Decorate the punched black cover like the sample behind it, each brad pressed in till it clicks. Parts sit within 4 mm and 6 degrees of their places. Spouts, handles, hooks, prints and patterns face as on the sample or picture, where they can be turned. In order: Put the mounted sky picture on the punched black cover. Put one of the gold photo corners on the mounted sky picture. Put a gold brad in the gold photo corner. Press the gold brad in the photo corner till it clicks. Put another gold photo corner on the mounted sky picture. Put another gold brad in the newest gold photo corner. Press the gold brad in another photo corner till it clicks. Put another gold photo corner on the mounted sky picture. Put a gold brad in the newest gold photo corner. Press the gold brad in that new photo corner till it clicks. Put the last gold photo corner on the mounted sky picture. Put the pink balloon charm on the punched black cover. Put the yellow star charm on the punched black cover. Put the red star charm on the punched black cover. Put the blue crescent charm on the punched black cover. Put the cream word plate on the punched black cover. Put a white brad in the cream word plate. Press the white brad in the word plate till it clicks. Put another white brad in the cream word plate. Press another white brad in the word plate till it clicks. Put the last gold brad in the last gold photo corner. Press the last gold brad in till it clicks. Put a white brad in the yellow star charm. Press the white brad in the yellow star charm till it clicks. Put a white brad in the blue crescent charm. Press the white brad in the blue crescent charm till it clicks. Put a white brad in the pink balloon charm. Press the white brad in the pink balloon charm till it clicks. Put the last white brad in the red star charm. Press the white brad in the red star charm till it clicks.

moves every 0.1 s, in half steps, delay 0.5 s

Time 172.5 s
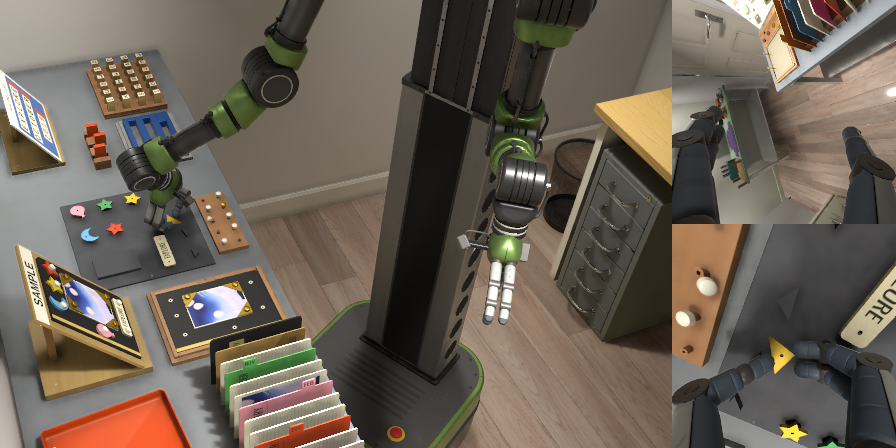C543 R425861630505600507445509417017t500482630i512516630m488517630e480760637 L582780495484565426514576564126t500575645i512426647m488426647e605764603

hold
hold
Rt500505500i500496501m500496501
hold
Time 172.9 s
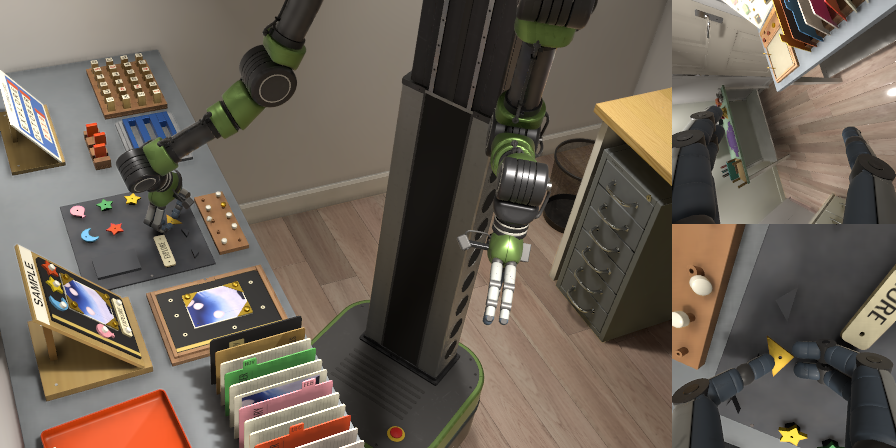C543 R425862630504600507445508417017t500482630i512516630m488516630e480760637 L582780495484565426514576564126t500575645i512426647m488426647e605764603

Rt500505500i500496501m500496501
Rt500501499i500499500m500499500
Rt500503498i500498499m500498499
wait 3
R504494503
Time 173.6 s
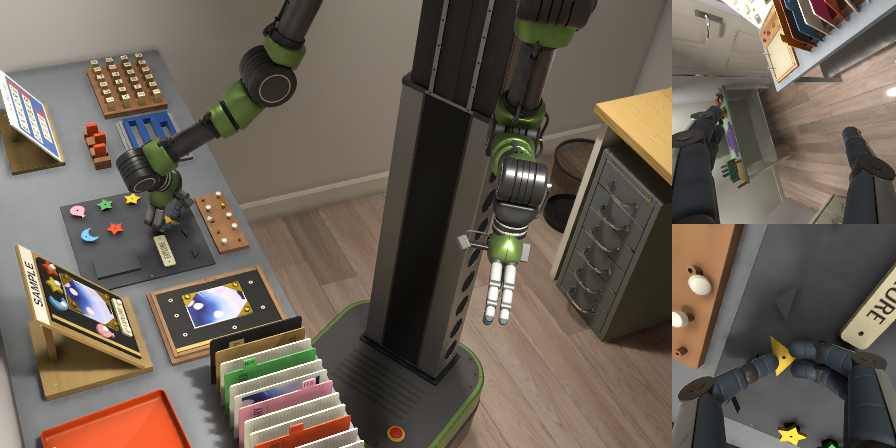C543 R424862630504600507445508417009t500487630i512513630m488513630e480760637 L582780495484565426514576564126t500575645i512426647m488426647e605764603

R504488503
R504482503502496499500
R503480501500492500500
R504482503500478500500
R507484506500466500500
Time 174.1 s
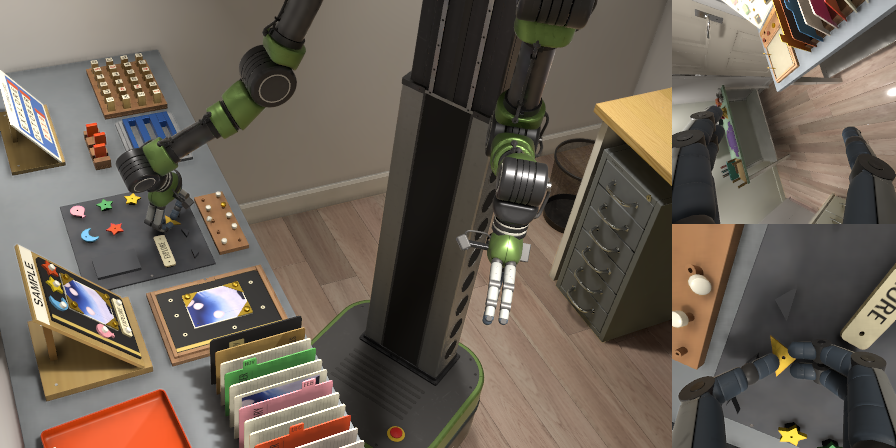C543 R424862630504600507445508417008t500487629i512512630m488513630e480760637 L582780495484565426514576564126t500575645i512426647m488426647e605764603

R510488511500452500500
R511492515500446500500
R512496516500442500500
R512498516501442502500
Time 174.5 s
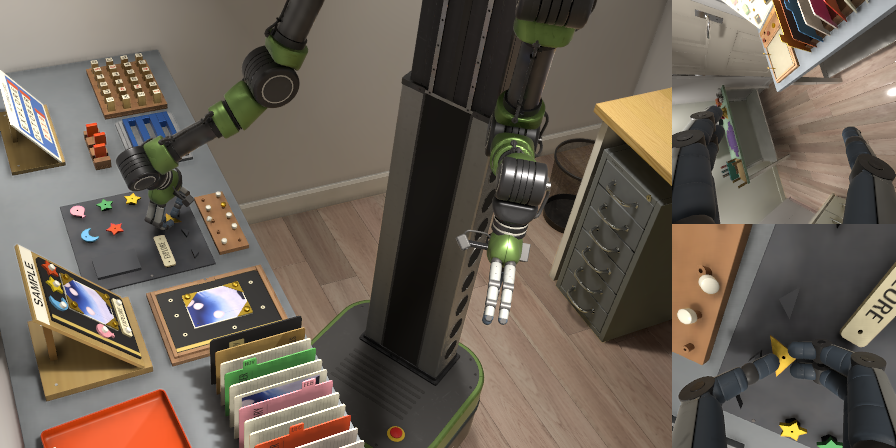C543 R425860630505600507446509416008t500487629i512512630m488513630e482760637 L582780495484565426514576564126t500575645i512426647m488426647e605764603

R511502515501450502500
R510504513501458502500
R509508509500474500500
R507510506500486500500
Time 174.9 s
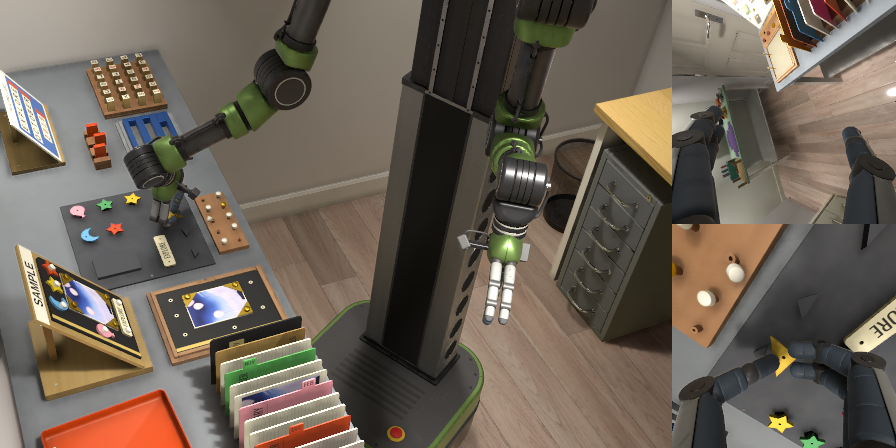C543 R426858631503600508467508406008t500487629i512512630m488513630e489763639 L582780495484565426514576564126t500575645i512426647m488426647e605764603

hold
hold
hold
hold
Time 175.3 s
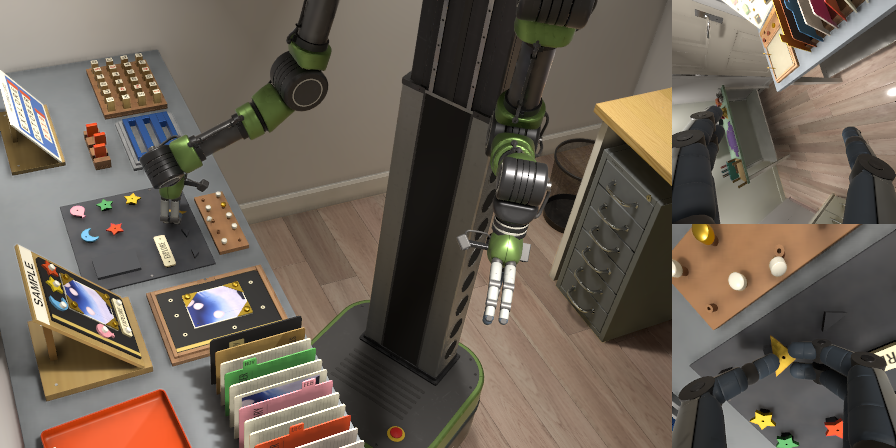C543 R427858634500600509495509400008t500487629i512512630m488513630e497765642 L582780495484565426514576564126t500575645i512426647m488426647e605764603

hold
hold
hold
Rt500502500i500499500m500499500
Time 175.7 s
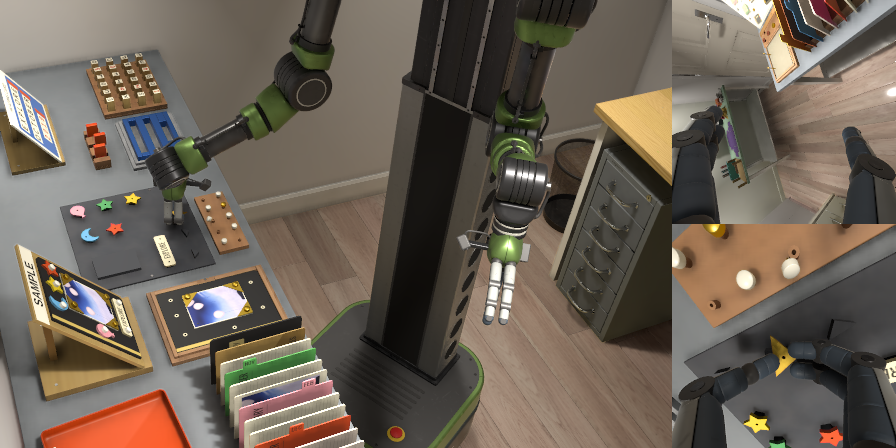C543 R428859634500600509501509400008t500487629i512512630m488513630e498765643 L582780495484565426514576564126t500575645i512426647m488426647e605764603

Rt500501500i500499500m500499500
Rt500498500i500502500m500502500
Rt500496500i500503500m500503500
Rt500495500i500505500m500505500
Rt500487500i500512500m500512500
Rt500484500i500516500m500516500
Rm500513500
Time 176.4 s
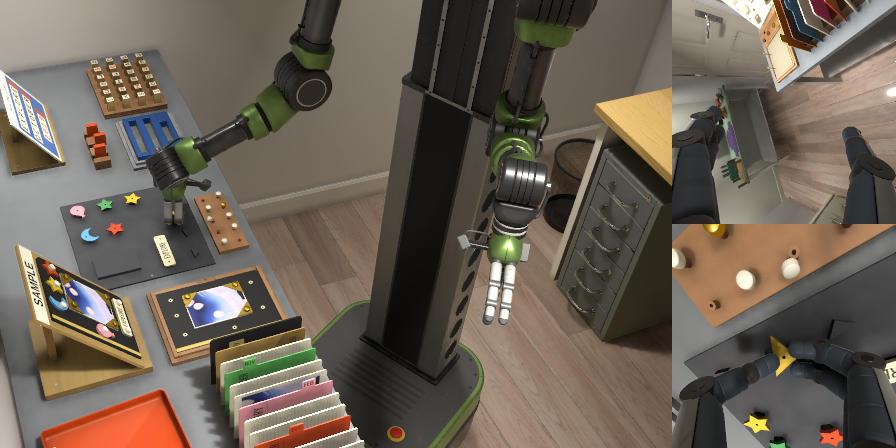C543 R428859634500600509501509400008t500487629i512512630m488513630e498765643 L582780495484565426514576564126t500575645i512426647m488426647e605764603

hold
hold
hold
hold
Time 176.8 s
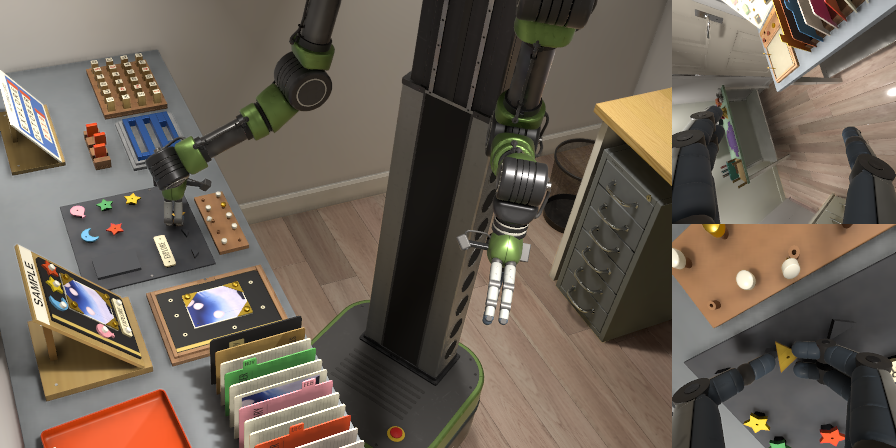C543 R428859634500600509501509400020t500481629i512518630m488518630e498765643 L582780495484565426514576564126t500575645i512426647m488426647e605764603

hold
hold
R501492502
R501484502500504500500
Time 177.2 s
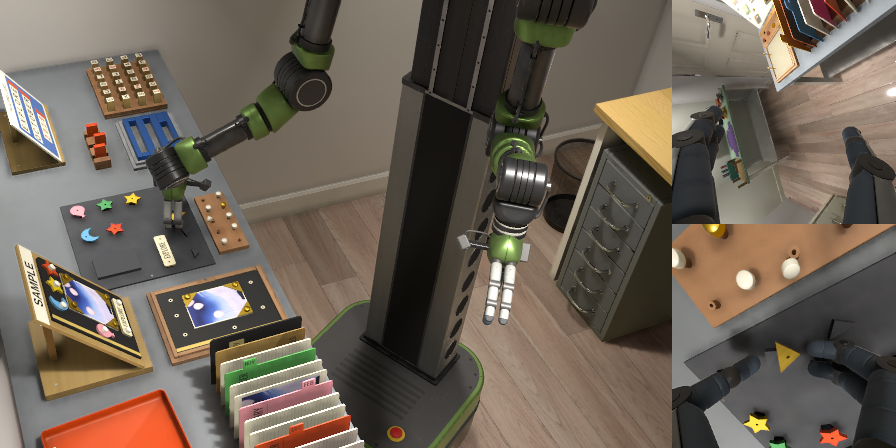C543 R428859634500600509501509400046t500468629i512531630m488531630e498765643 L582780495484565426514576564126t500575645i512426647m488426647e605764603

R501480502496514500500
R502482499492530502500
R505486497487548502500
R506490495486562502500
R508496494484570503500
R507500492483572506500
R508504494484570508500
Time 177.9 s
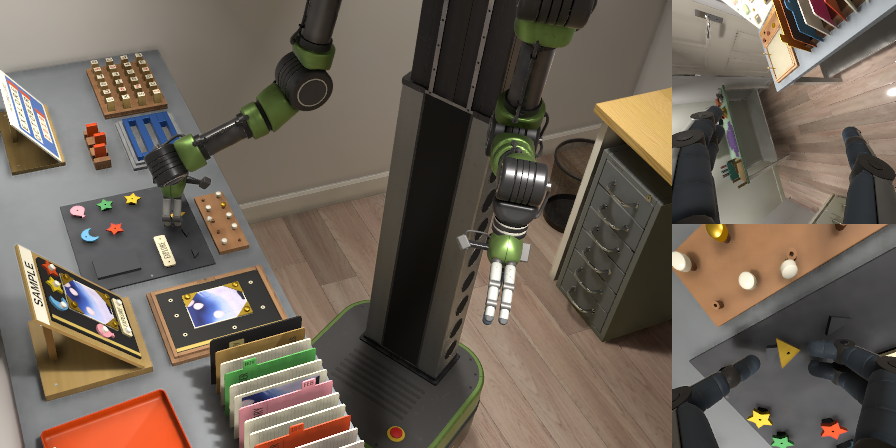C543 R428857634500600508497508400046t500468629i512531630m488531630e499765643 L582780495484565426514576564126t500575645i512426647m488426647e605764603

R507508497486566509500
R505512497490552507500
R504514498494536505500
R502518499
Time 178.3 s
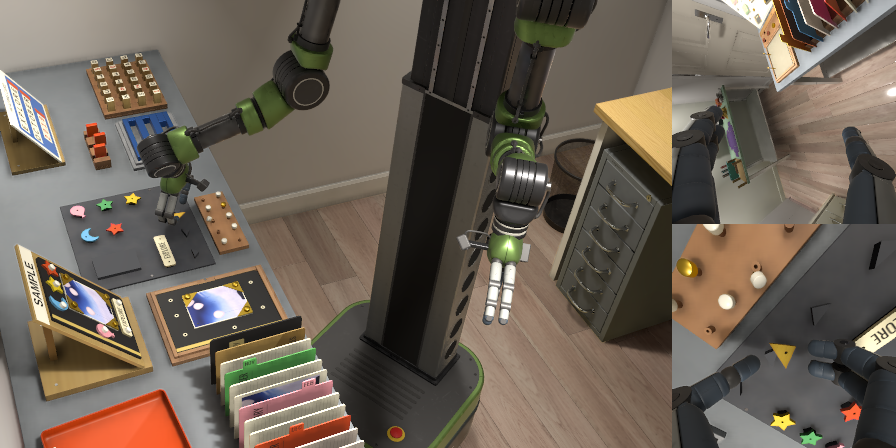C543 R429856633500600500464500407046t500468629i512531630m488531630e497765643 L582780495484565426514576564126t500575645i512426647m488426647e605764603

R502520499498508501500
R501516502
hold
hold
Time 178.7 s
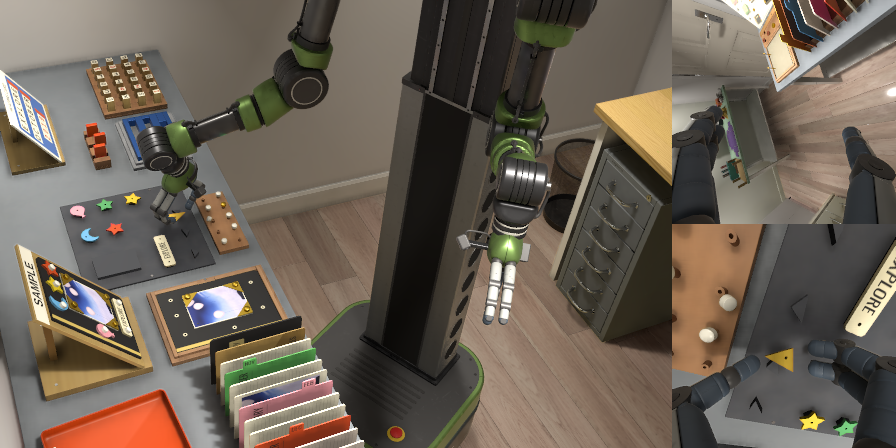C543 R429858632494600494435491425046t500468629i512531630m488531630e497765645 L582780495484565426514576564126t500575645i512426647m488426647e605764603

hold
hold
hold
Rt500499501
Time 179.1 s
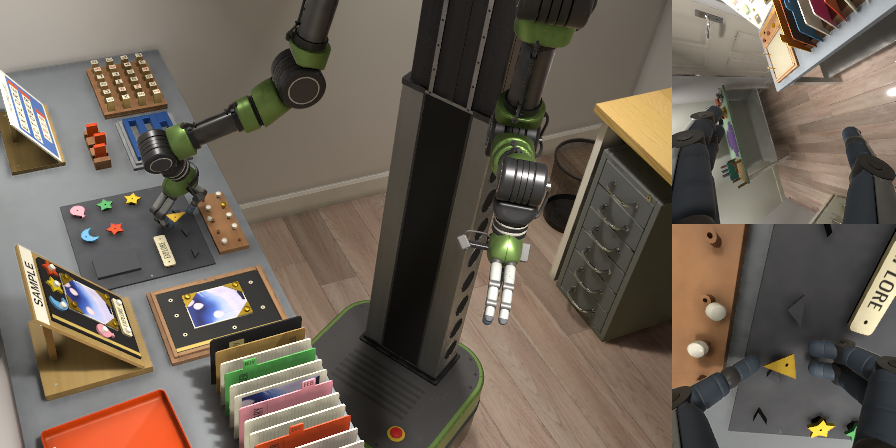C543 R429861632493599493431490428046t500468629i512531630m488531630e496765644 L582780495484565426514576564126t500575645i512426647m488426647e605764603

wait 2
R499500498
R496500495
Rt500499501
hold
R496498497
R496496495
R495494494
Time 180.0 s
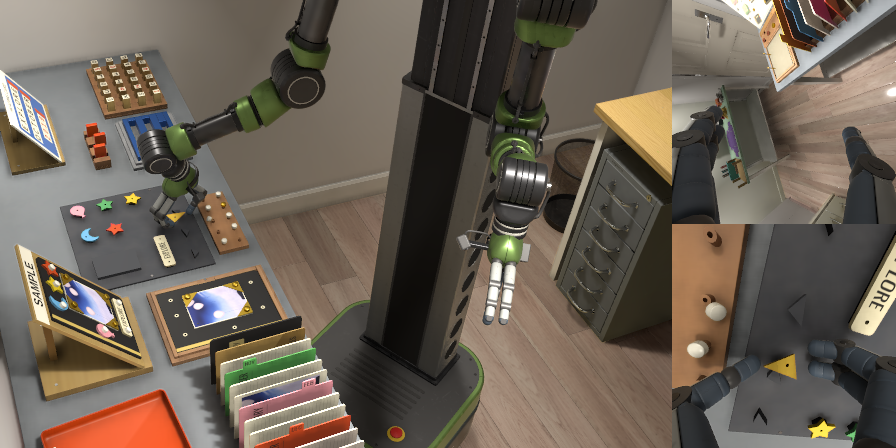C543 R429861632493600493431490428046t500468629i512531630m488531630e495765644 L582780495484565426514576564126t500575645i512426647m488426647e605764603

R495492494
R496488495
R496488495t500501499
R496486495
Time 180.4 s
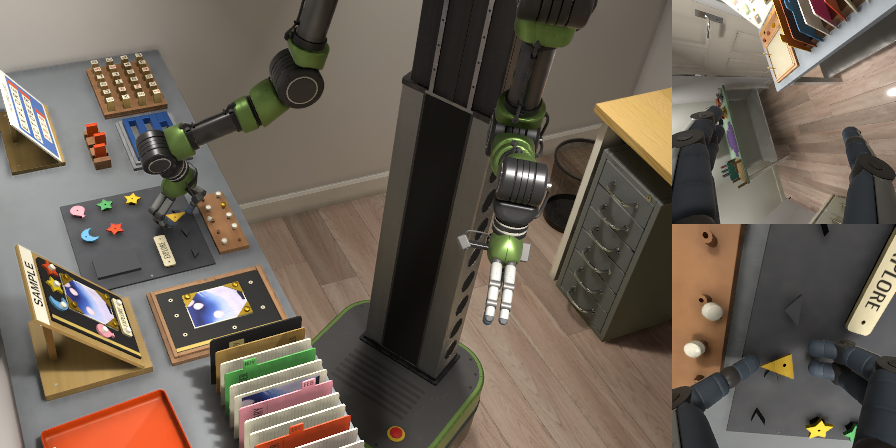C543 R429860631493600493431490428046t500467630i512531630m488531630e495765644 L582780495484565426514576564126t500575645i512426647m488426647e605764603

R495488494
R494486492
R491488491
R491488491
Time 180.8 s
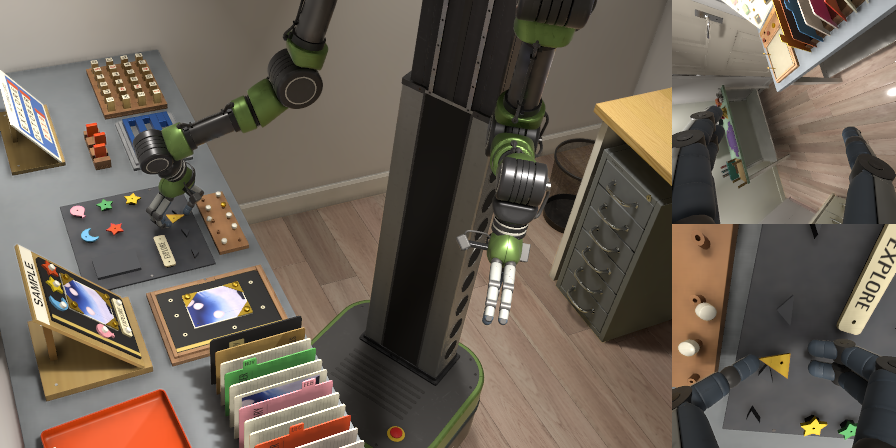C543 R428859630493599493431490428046t500467630i512531630m488531630e494764644 L582780495484565426514576564126t500575645i512426647m488426647e605764603

R491488491
R490490489
R490490487
R490492487
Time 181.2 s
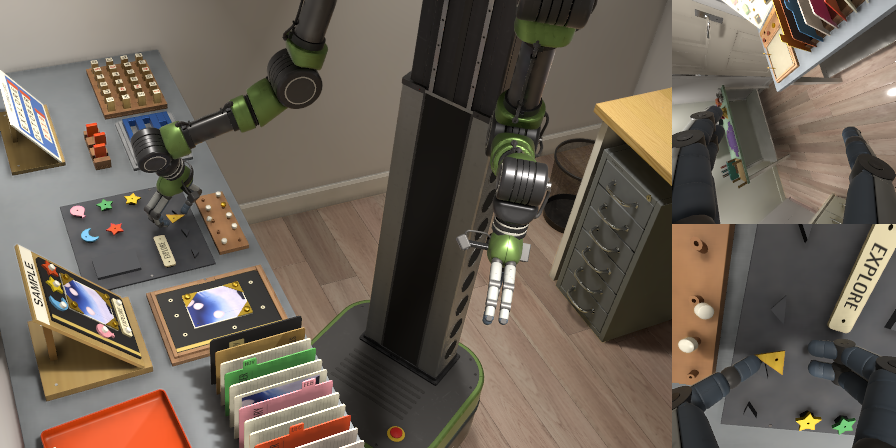C543 R427857629493599493431490428045t500468629i512531630m488531630e494764643 L582780495484565426514576564126t500575645i512426647m488426647e605764603

R487494486
R487498486
R488500488
R490502489
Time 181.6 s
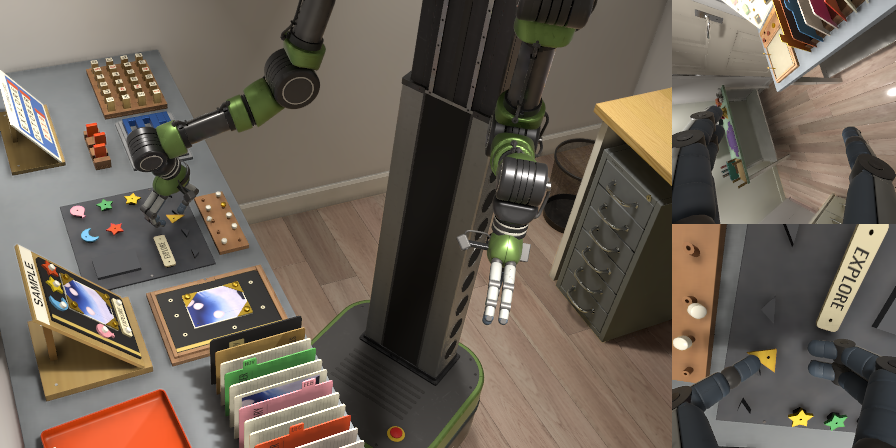C543 R425856627493599493431490428045t500468629i512531630m488531630e492764643 L582780495484565426514576564126t500575645i512426647m488426647e605764603

R491502491
R495502494
hold
hold
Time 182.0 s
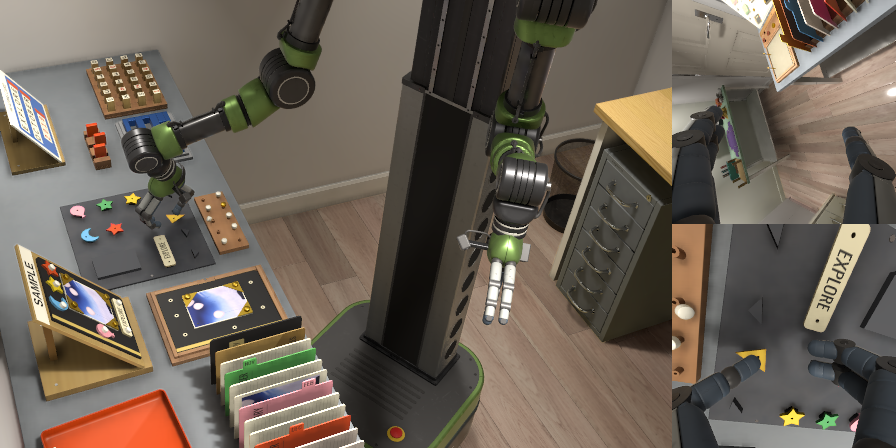C543 R422855625493599493431490428045t500468629i512531630m488531630e490763642 L582780495484565426514576564126t500575645i512426647m488426647e605764603

hold
hold
R513500514501500497500
R525500526506500495500
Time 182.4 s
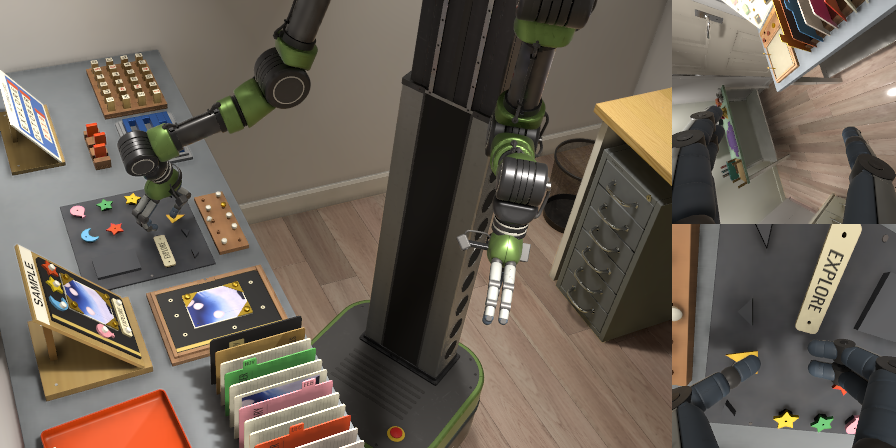C543 R421856623493599493431490428045t500468629i512531630m488531630e487763640 L582780495484565426514576564126t500575645i512426647m488426647e605764603

R542502542511500490500
R549506547512500488500
R541514540510500489500
R529524528509500491500
R516528515
R508526507
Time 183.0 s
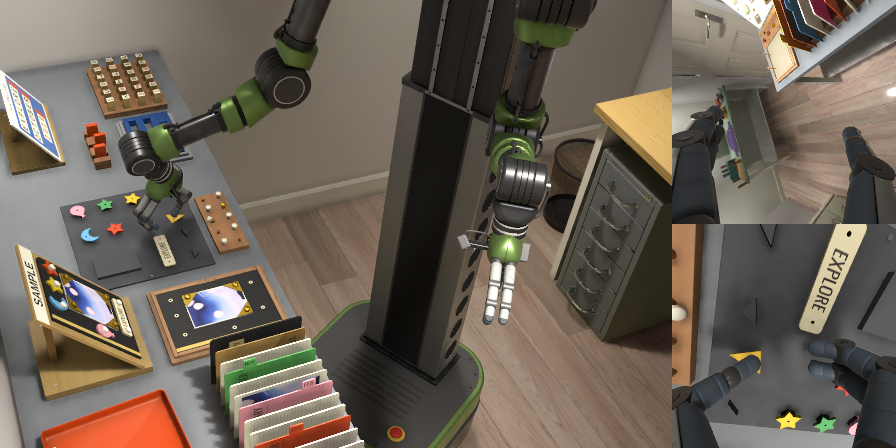C543 R422856625494600494431491428045t500468629i512531630m488531630e488763641 L582780495484565426514576564126t500575645i512426647m488426647e605764603

R504518503
hold
R504502503
R505500506
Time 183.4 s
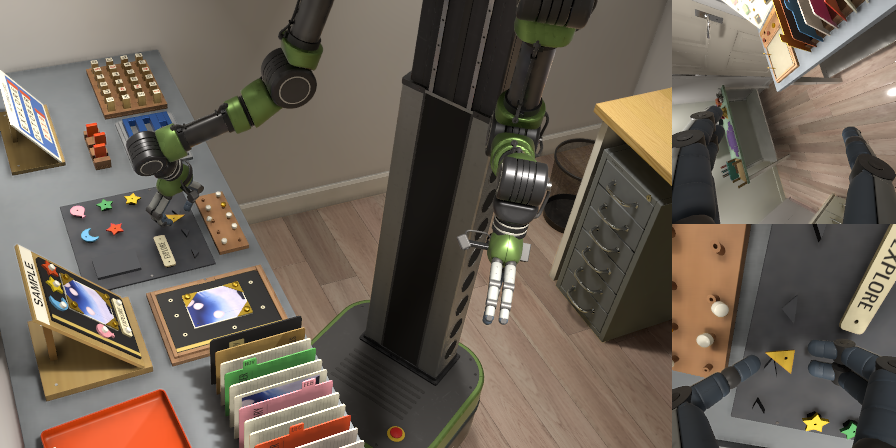C543 R429858631500600500431500428045t500468629i512531630m488531630e490763642 L582780495484565426514576564126t500575645i512426647m488426647e605764603

R508500507
R508500507
Rt500499501
hold
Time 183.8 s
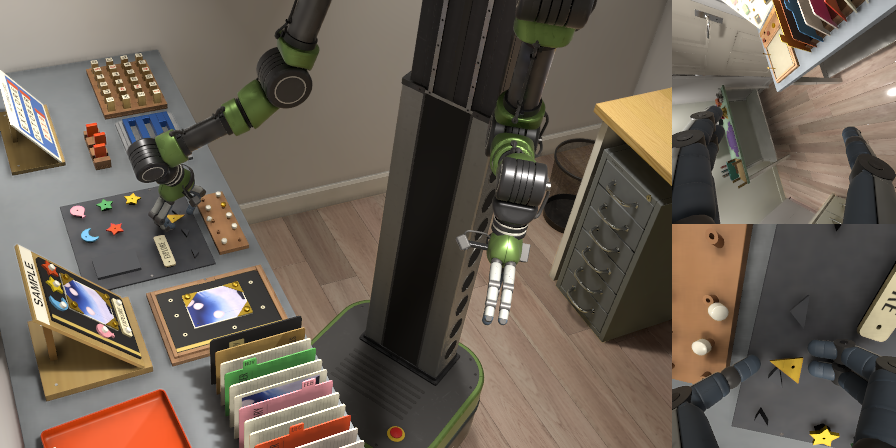C543 R430862632501600501431502428045t500468629i512531630m488531630e488763642 L582780495484565426514576564126t500575645i512426647m488426647e605764603

hold
hold
hold
Rt500508500i500492500m500492500
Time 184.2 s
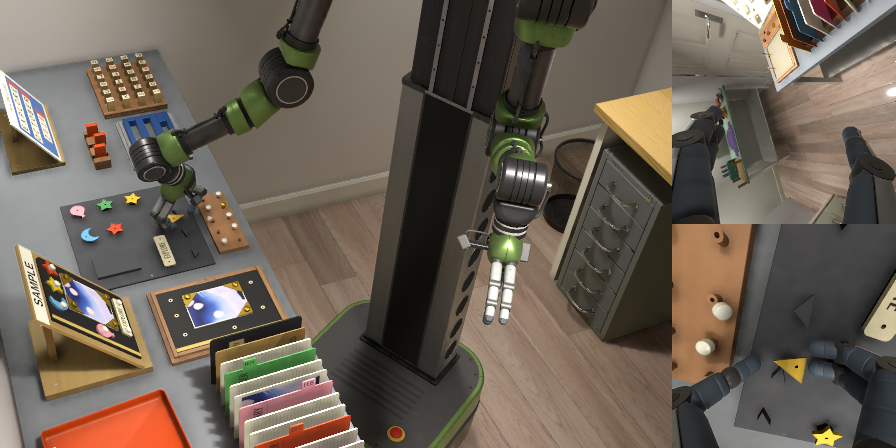C543 R430862633501600501431501428045t500468629i512531630m488531630e489763642 L582780495484565426514576564126t500575645i512426647m488426647e605764603

Rt500512500i500488500m500488500
R501500502t500508500i500492500m500492500
Rt500502499i500498499m500498499
Rt500503498i500497499m500497499
Rt500504499
hold
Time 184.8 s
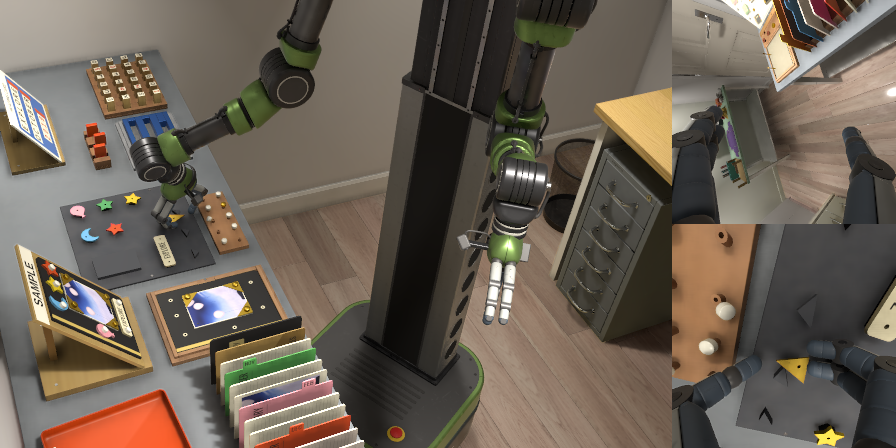C543 R431861633501600501431502428038t500472629i512528630m488528630e490763642 L582780495484565426514576564126t500575645i512426647m488426647e605764603

hold
R503498501t500499501i500501501m500501501
Rt500501500i500499500m500499500
Rt500499501i500500501m500500501
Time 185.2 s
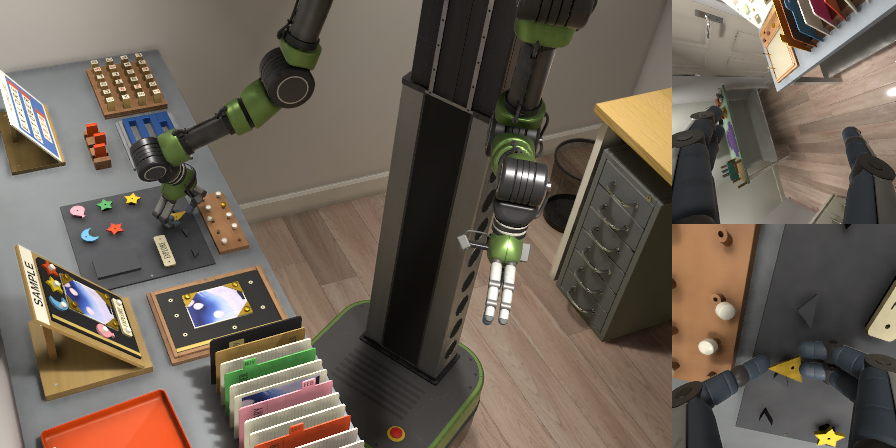C543 R431862633501600501431502428025t500479628i512521630m488521630e490763642 L582780495484565426514576564126t500575645i512426647m488426647e605764603

Rt500502500i500499500m500498500
Ri500498500
R502498499t500499501i500499501m500499501
R504498498
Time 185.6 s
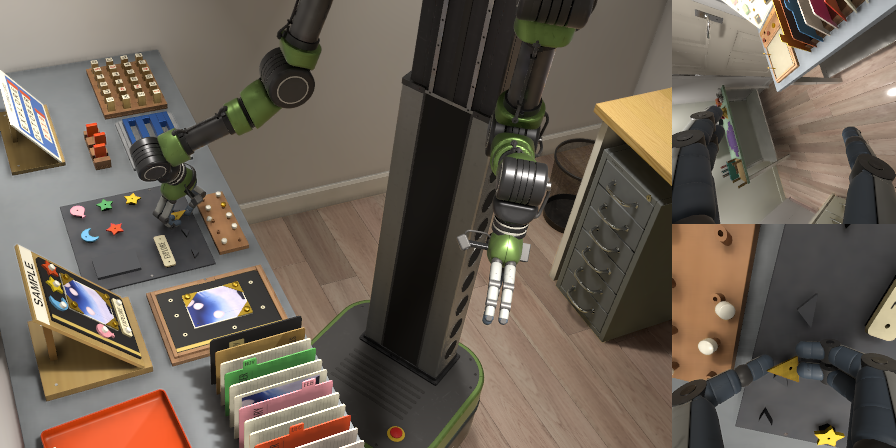C543 R431862633501600501431502428021t500481628i512520630m488520630e490763642 L582780495484565426514576564126t500575645i512426647m488426647e605764603

R503496496
R501494497
R499492498
R498490496
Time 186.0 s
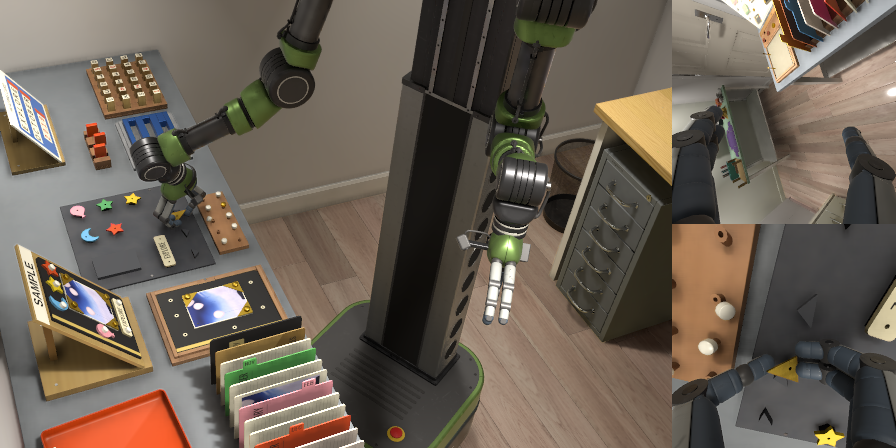C543 R431862633501600501431502428019t500482628i512518630m488518630e490763642 L582780495484565426514576564126t500575645i512426647m488426647e605764603

R496490497
R496490495
R495490494
R495490494
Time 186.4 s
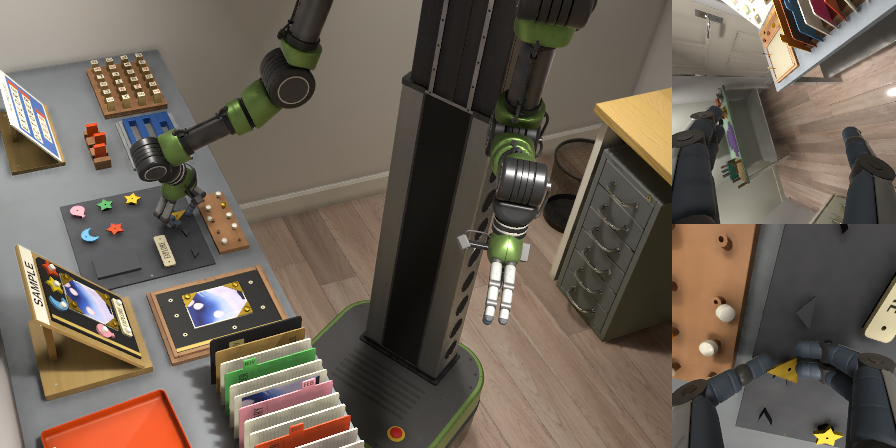C543 R431861633501600501431502428020t500480629i512518631m488518631e490763642 L582780495484565426514576564126t500575645i512426647m488426647e605764603

hold
hold
hold
hold
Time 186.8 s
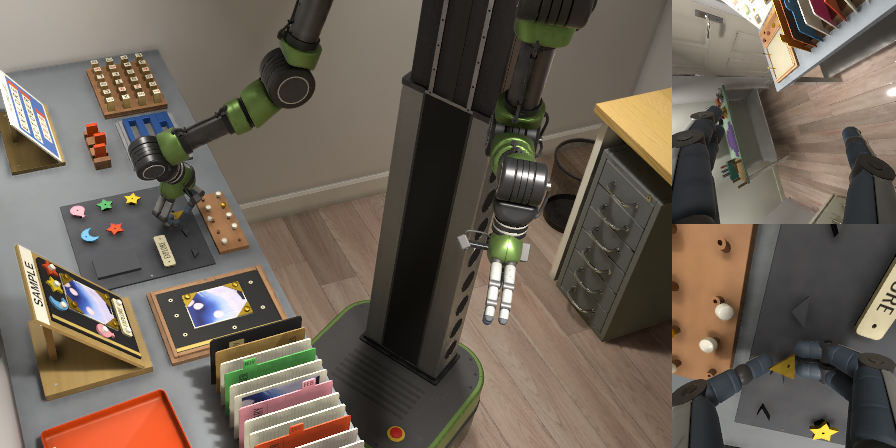C543 R430860632501600501431502428021t500480629i512518631m488518631e490763642 L582780495484565426514576564126t500575645i512426647m488426647e605764603

hold
R499496498
R496494497
R495492494
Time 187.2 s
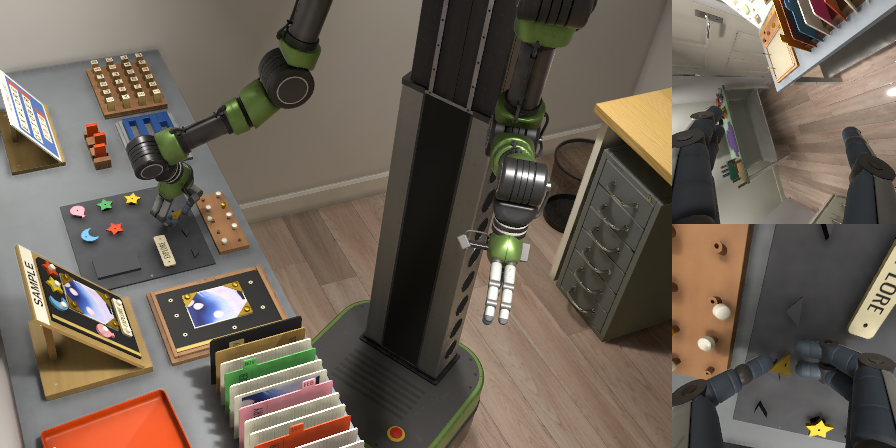C543 R429859631501600501431502428021t500480629i512518631m488518631e489763642 L582780495484565426514576564126t500575645i512426647m488426647e605764603

R494492492
R493492490
R491492491
R491494491
R491496491
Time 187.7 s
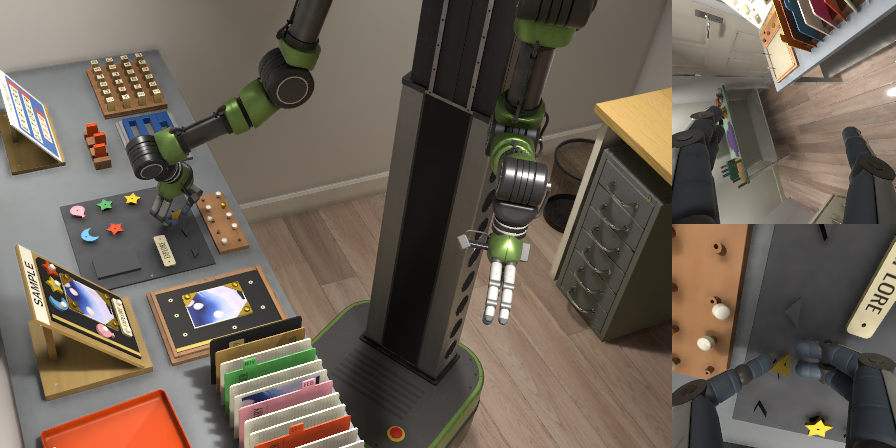C543 R429859631501600501431502428021t500480629i512518631m488518631e489763642 L582780495484565426514576564126t500575645i512426647m488426647e605764603

R490498489
R489498490
R489500490
R491502491
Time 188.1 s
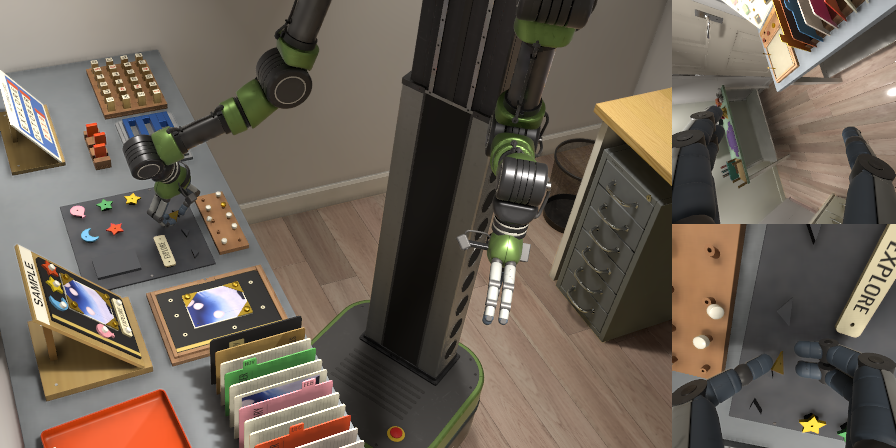C543 R428857630501600501431502428021t500480629i512518631m488518631e488763641 L582780495484565426514576564126t500575645i512426647m488426647e605764603

hold
hold
hold
hold
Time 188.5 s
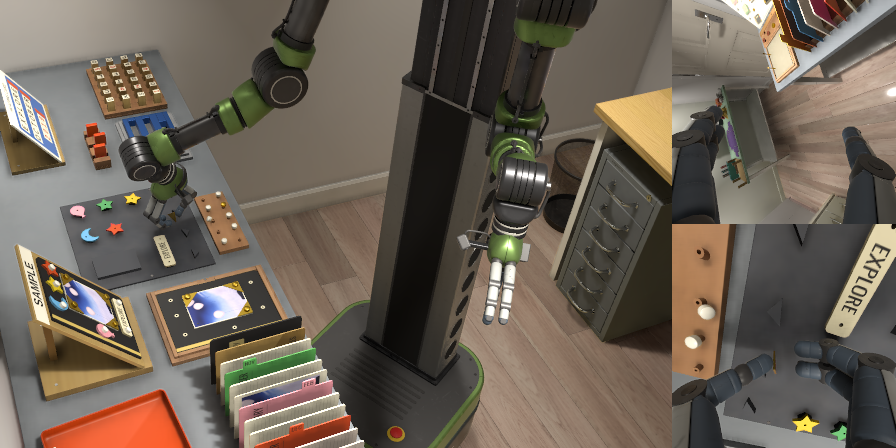C543 R426857628501600501431502428021t500480629i512518631m488518631e486762640 L582780495484565426514576564126t500575645i512426647m488426647e605764603

hold
R500488500t500498500i500502500m500502500
R500476500500502500500
R501472502500514500500
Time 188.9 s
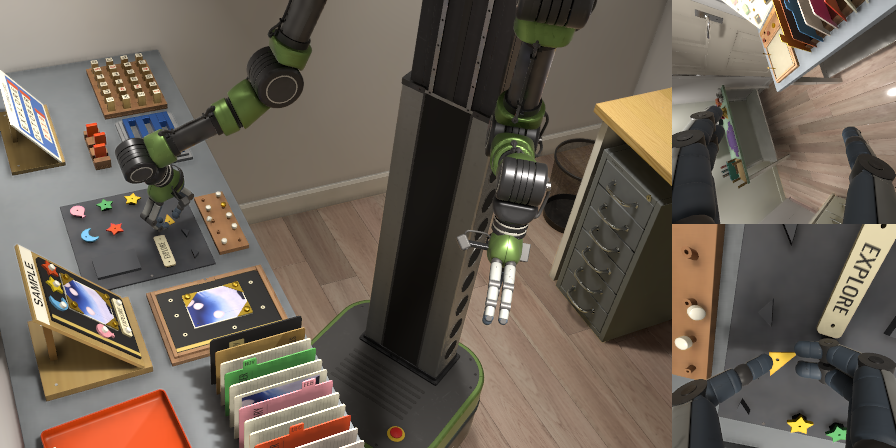C543 R425858626501600501431502428021t500480629i512518631m488518631e484761639 L582780495484565426514576564126t500575645i512426647m488426647e605764603

R499474503500530500500
R490478502501552497500
R479482503503568496500
R477488509502580495500
R483494515502586495500
R498502519502582495500
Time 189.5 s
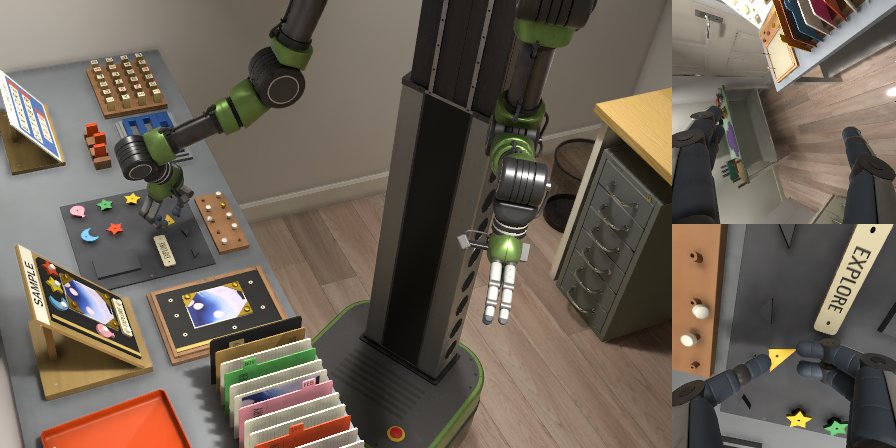C543 R424855626501600501429501429024t500479630i512520631m488520631e485762639 L582780495484565426514576564126t500575645i512426647m488426647e605764603

R511506519500574496500
R517508516500558496500
R515508513499542498500
R510506506
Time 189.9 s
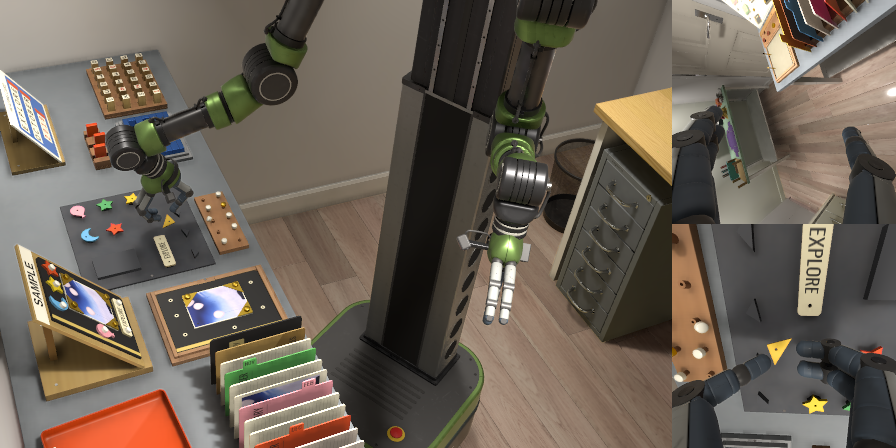C543 R422852627503600502410503456024t500479630i512520631m488520631e479760640 L582780495484565426514576564126t500575645i512426647m488426647e605764603

R506504504500510500500
R503500501
hold
hold
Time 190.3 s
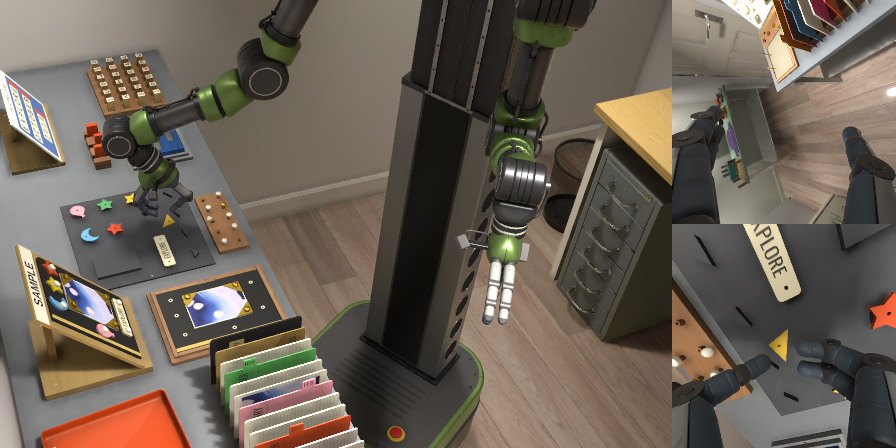C543 R422853630506600500400506498024t500479630i512520631m488520631e477759643 L582780495484565426514576564126t500575645i512426647m488426647e605764603

hold
hold
R503510501
R503522501
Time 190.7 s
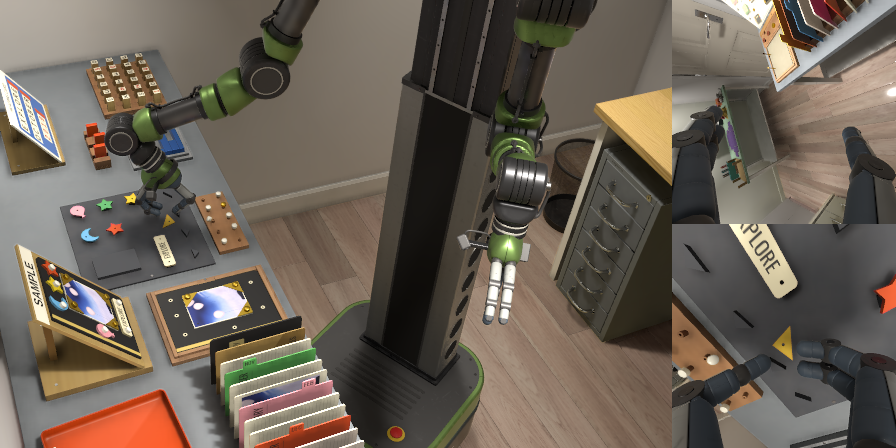C543 R423854630506600500401506508024t500479630i512520631m488520631e478759644 L582780495484565426514576564126t500575645i512426647m488426647e605764603

R503532501
R503536501
R504532503
R504526503
R503514501
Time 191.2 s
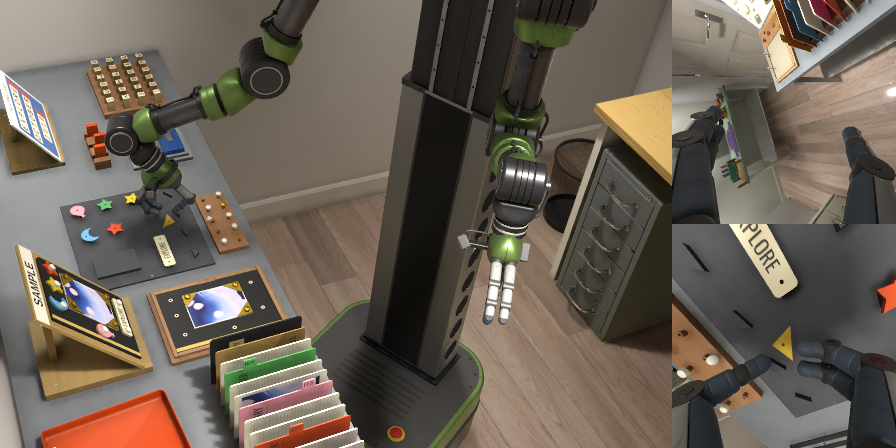C543 R423855630506600500401506508024t500479630i512520631m488520631e478759644 L582780495484565426514576564126t500575645i512426647m488426647e605764603

hold
R504502500m500501500
Ri500501500
hold
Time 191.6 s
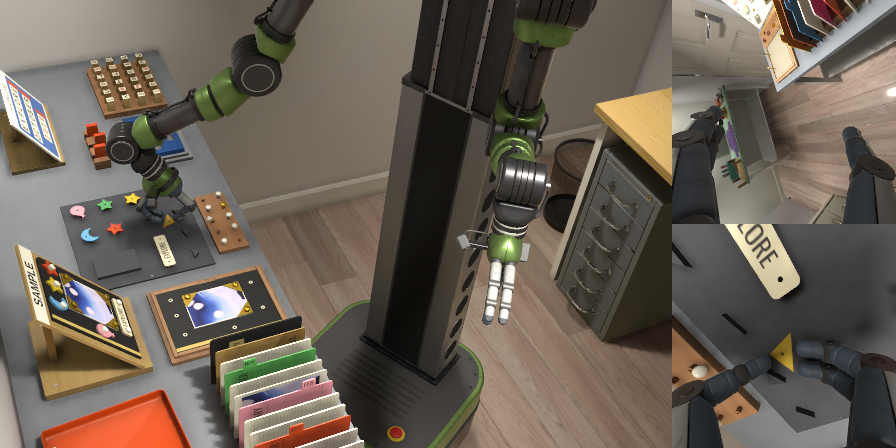C543 R423860631507600500401507508024t500478630i512520631m488520631e473758643 L582780495484565426514576564126t500575645i512426647m488426647e605764603

hold
Rt500505500i500496501m500496501
hold
Rt500505500i500496501m500495501
Rt500501500i500499500m500499500
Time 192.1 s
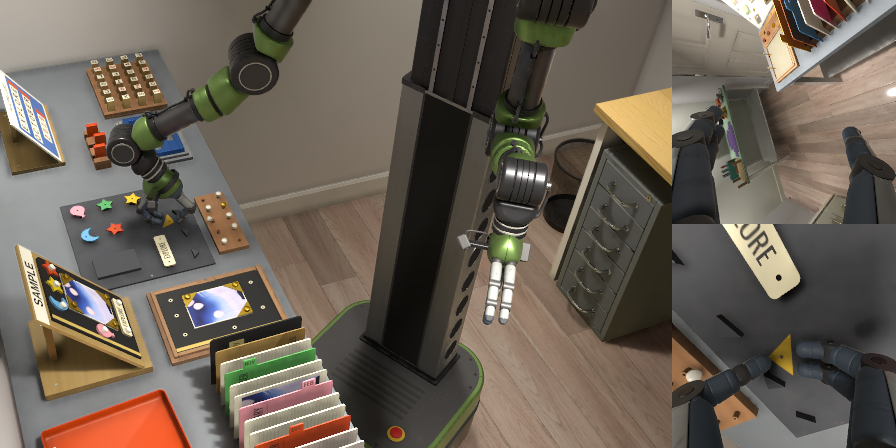C543 R423862631506600500400506508024t500478630i512520630m488520630e472757643 L582780495484565426514576564126t500575645i512426647m488426647e605764603

Rt500503498i500498499m500498499
Rt500504498i500497499m500497499
hold
hold
R503494501
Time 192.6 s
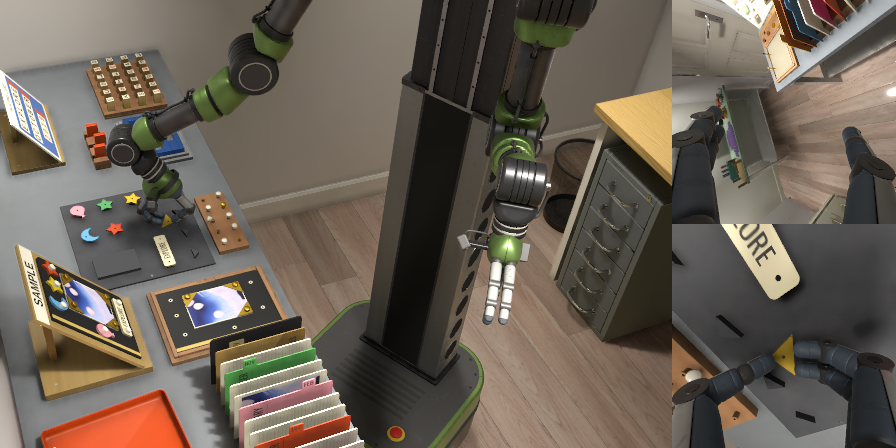C543 R423862631506600500400506508016t500483630i512517630m488517631e472757643 L582780495484565426514576564126t500575645i512426647m488426647e605764603

R503490501
R503484501
R503482501
hold
hold
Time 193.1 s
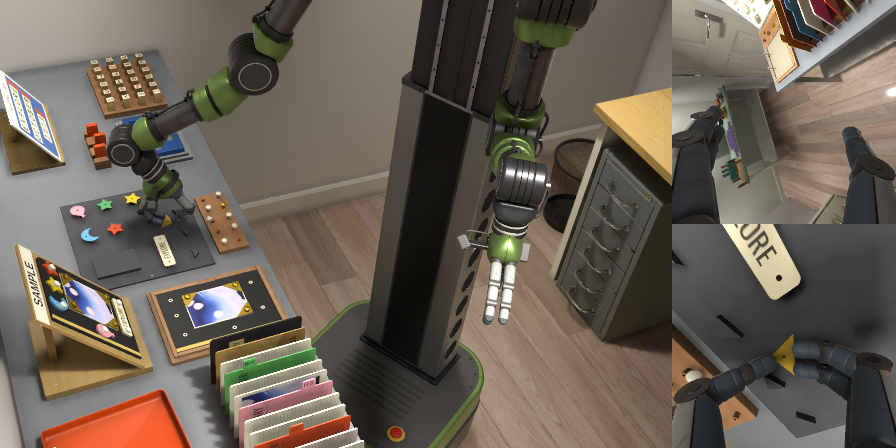C543 R423862631506600500400506508015t500484629i512516630m488516630e472757643 L582780495484565426514576564126t500575645i512426647m488426647e605764603

hold
hold
hold
R500486500
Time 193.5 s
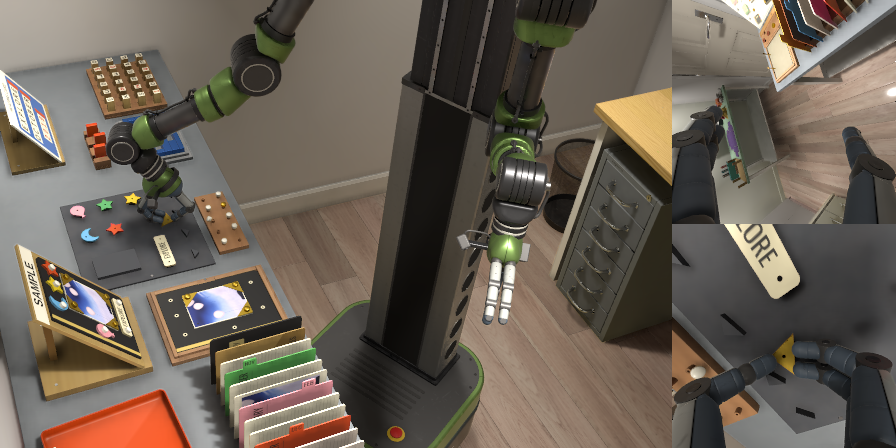C543 R423860631506600500401506508014t500484629i512516630m488516631e474758643 L582780495484565426514576564126t500575645i512426647m488426647e605764603

R501472497500504500500
R507458486500514500500
R515454466500526500500
R527464432500546500500
R538478398500564500500
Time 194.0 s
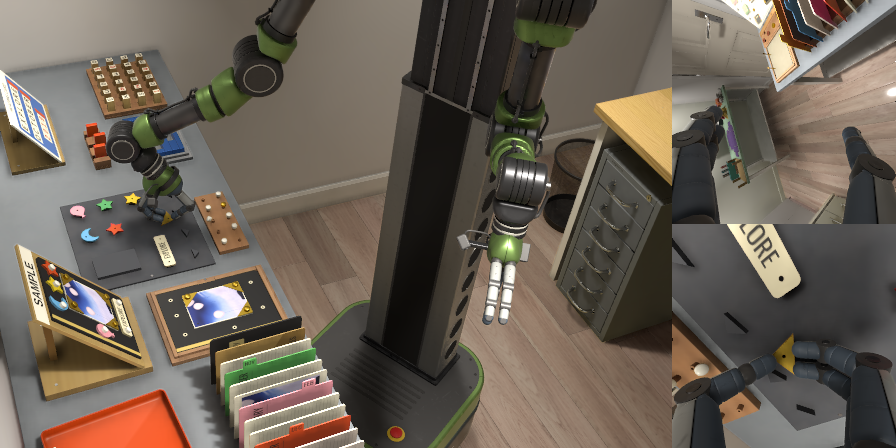C543 R423859631507600500401507508014t500484629i512516630m488516631e474758643 L582780495484565426514576564126t500575645i512426647m488426647e605764603

R544490377498582501500
R546496369498592501500
R546498369498596501500
R545498372497598499500
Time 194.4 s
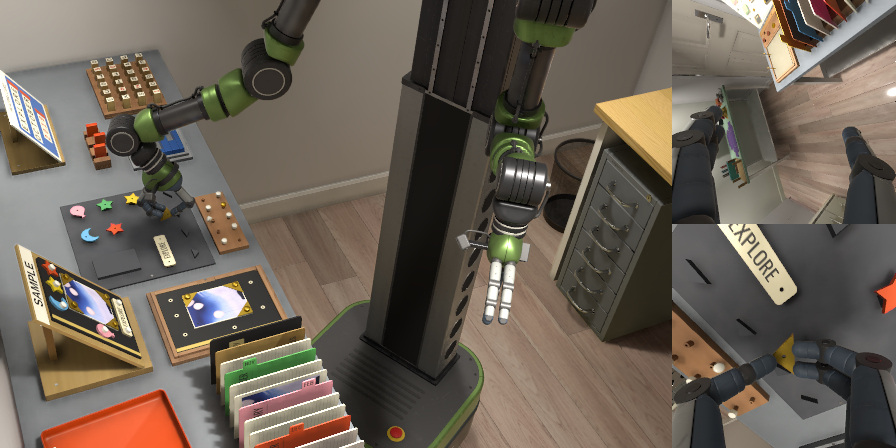C543 R424853628506600499402506517014t500484629i512516630m488516631e479760644 L582780495484565426514576564126t500575645i512426647m488426647e605764603

R544498377497598499500
R544498377497600499500
R543498376498600501500
R544500373498598501500
